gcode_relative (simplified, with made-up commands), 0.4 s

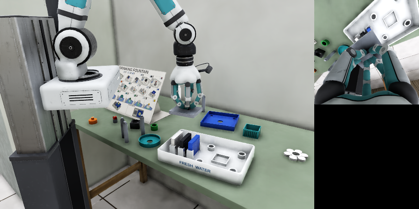R 423 16 209, 2 3 -100, -56 -83 -4, 10, tips 0 -14 147, 21 -6 147, 7 11 146, -7 11 145, -22 -6 147. Base. Camera 310 -798 506, 1 94 -34, 100 -2 -4

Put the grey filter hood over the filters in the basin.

G91 G1 X-0.1 Y0.4 Z-39.8 A0.0 B0.0 C0.0 S12.9
